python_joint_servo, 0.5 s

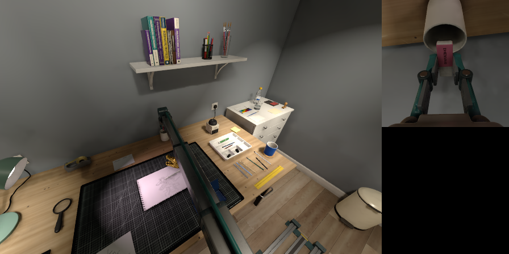R joints -58 92 298 279 0 -67 0, 656 958 147, 23 36 -91, -84 54 0, 21. Torso joints 561. Base. Camera 27 220 827, 67 46 -59, 57 -82 0
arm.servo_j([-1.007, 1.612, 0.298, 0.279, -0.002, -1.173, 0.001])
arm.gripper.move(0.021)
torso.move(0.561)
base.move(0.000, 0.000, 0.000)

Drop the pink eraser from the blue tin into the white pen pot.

arm.servo_j([-1.007, 1.566, 0.298, 0.281, -0.002, -1.125, 0.001])
arm.gripper.move(0.013)
